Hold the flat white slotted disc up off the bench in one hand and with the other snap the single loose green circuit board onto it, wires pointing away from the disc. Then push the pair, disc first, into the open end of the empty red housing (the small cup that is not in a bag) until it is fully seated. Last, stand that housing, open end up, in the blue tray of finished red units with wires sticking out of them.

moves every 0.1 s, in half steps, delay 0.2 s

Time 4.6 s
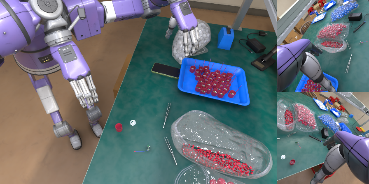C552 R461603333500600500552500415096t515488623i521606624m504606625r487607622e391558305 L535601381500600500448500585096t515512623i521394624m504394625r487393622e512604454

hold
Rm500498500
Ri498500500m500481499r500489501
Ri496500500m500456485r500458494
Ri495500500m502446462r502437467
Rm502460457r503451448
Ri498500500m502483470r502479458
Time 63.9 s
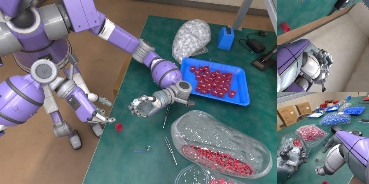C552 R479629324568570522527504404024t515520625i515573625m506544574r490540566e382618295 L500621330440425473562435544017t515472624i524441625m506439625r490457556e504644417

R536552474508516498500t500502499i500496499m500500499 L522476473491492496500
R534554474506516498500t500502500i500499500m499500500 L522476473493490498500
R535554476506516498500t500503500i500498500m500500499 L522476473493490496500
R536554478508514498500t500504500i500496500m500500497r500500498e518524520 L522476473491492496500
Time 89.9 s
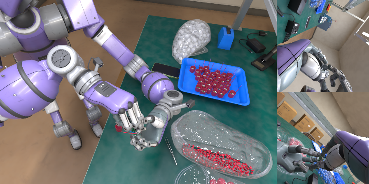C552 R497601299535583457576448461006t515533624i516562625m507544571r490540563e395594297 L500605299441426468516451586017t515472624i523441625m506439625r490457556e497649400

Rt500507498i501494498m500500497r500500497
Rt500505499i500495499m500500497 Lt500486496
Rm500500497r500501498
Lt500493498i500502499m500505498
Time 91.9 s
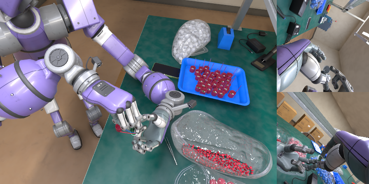C552 R495599299535583457576448461007t515532624i515563625m507544565r490542558e394593296 L503609301439427470515452586044t515483624i524424625m507424625r490460566e497649400

R487514512496498507500 L505518534487510466500
R491528521494496510500 L503520532484512465500
R494532522494496510500 L503520532484512465500
R494534522494496510500 L503518532484512465500
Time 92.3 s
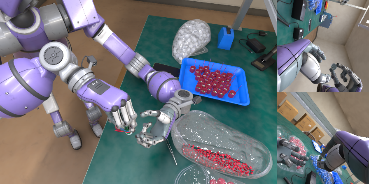C552 R492602301532583455579450464007t515532624i515563625m507544565r490542558e393593296 L503614308422441481511457590044t515483624i524424625m507424625r490460566e500646400

R494534522494498510500 L503516534486512464500
R494532524492496510500 L501518535486512464500
R494532522493496512500e507498504 L501518533487512466500
R492532523495496512500e510498506 L501518533487512466500
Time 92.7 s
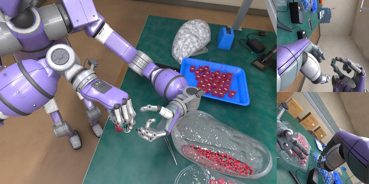C552 R491608305528583452583454468007t515532624i515563625m507544565r490542558e394595296 L503618316408460494509465593044t515483624i524424625m507424625r490460566e503642399

R492532523494496510500e510502506 L501516535485512467500
R494534524494496510500e507506502 L499520533485510467500
R494534522492496510500 L499518533485510467500
R494532522492496510500 L499516533486512464500
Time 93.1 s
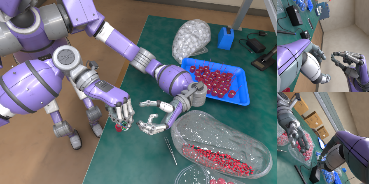C552 R489615310523583449587459472007t515532624i515563625m507544565r490542558e396595297 L503623323402483504509472596044t515483624i524424625m507424625r490460566e505639401

R492532523492498510500 L499514535486512464500
R494532522494498510500 L499516535487512466500
R494534522494496510500 L499518535487512466500
R494532522494496510500 L499518533485512467500
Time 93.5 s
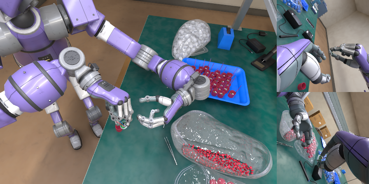C552 R488622315518582446590465476007t515532624i515563625m507544565r490542558e399597298 L503628331401508513511480597044t515483624i524424625m507424625r490460566e508637404

R492534523495496512500 L497518534485512467500
R494532524493496512500 L497518536487512466500
R494534522492496510500 L497516536486512464500e508490537
R494534522492496510500 L495516536484512465500
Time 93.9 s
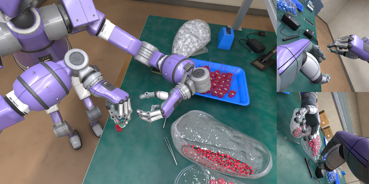C552 R486629319513581443594471480007t515532624i515563625m507544565r490542558e401599300 L503632338407532519515487598044t515483624i524424625m507424625r490460566e509636409

R492532523494496510500e515502510 L495518536485510467500
R492532525494496510500e515502510 L495518536487510466500
R494532522494496510500 L495518536487512466500
R494534522494496510500 L495518536487512466500
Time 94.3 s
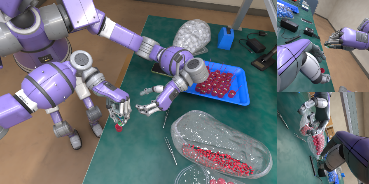C552 R485635324509579439596476484007t515532624i515563625m507544565r490542558e404600302 L503637346420556520520493598044t515483624i524424625m507424625r490460566e510635417

R492534523494498510500 L495520536487512466500
R492534525492498510500 L495518536485512467500
R494534522492496510500 L493518537485512467500
R494534522492496510500e515530517 L493518537487510466500
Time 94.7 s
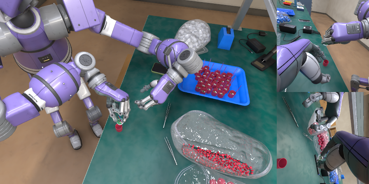C552 R483642328505577436598483487007t515532624i515563625m507544565r490542558e408602305 L503641353437575519527498596044t515483624i524424625m507424625r490460566e510634427

R494532522494496510500e510544516 L493520537487512466500
R494532522494496510500e510552520 L496520538487512466500
R493534521494496510500e505550517 L494520539487512466500
R493536519494496510500t500505499i501493498m500500501r500500501e503550520 L494520539487512466500
